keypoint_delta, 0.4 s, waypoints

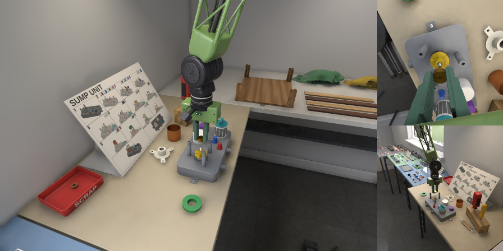R 33 430 589, 0 100 0, -93 0 37, 20. Camera 546, -1 53 85, 100 2 0

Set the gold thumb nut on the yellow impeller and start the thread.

R501504500492499503508499497
